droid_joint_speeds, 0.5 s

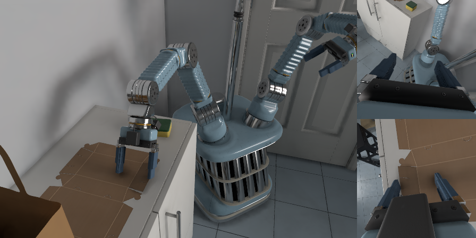R joints 10 2 -36 77 -7 53 -4, 405 -663 21, 44 -35 -83, -70 -71 -6, 86. L joints -20 4 -5 82 39 102 103, 350 70 164, -31 -78 -54, -95 28 13, 94. Torso joints 236. Camera 950 -808 593, -72 38 -58, 47 88 -1

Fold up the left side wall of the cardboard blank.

[0.14, 0.03, -0.05, -0.08, 0.47, 0.10, -0.22, 0.17, 0.00, 0.00, 0.00, 0.00, 0.00, 0.00, 0.00, 0.00, 0.000]
